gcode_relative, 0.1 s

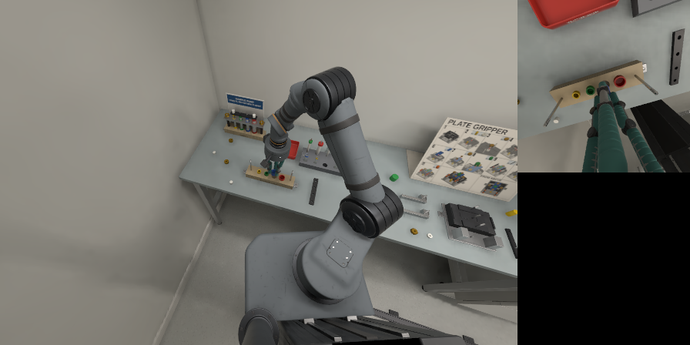R 491 72 78, 1 1 -100, 9 -100 -1, 23. Camera 9 165 825, 54 -2 -84, -5 -100 0

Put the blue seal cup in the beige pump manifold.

G91 G1 X-0.5 Y-0.6 Z-2.6 A0.0 B0.0 C0.0 S13.5
